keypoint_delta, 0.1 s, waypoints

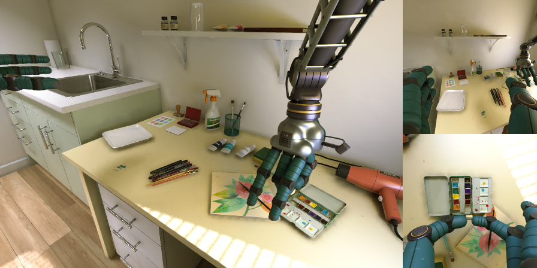R 288 439 490, 3 99 -16, -81 -7 -59, 10, tips 0 -22 208, 37 145 221, 0 17 210, -37 145 221. L -486 133 653, 79 10 61, 61 1 -79, 202, tips 0 120 232, 37 -117 234, 0 -117 234, -37 -117 234. Camera 492, 1 45 89, 100 -1 0

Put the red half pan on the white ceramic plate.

R471476520496500497503500502t500502499i500500500m500497499r500501500 L500500500501500499501500500i500500500m500500500r500500500
